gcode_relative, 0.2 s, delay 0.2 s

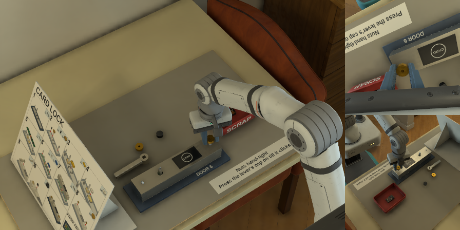R 559 92 888, -1 -1 -100, 19 98 -1, 25. Camera -289 591 2261, 56 -25 -79, -45 -89 -3

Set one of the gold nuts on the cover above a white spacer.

G91 G1 X0.1 Y0.1 Z-4.5 A0.0 B0.0 C0.0 S13.8
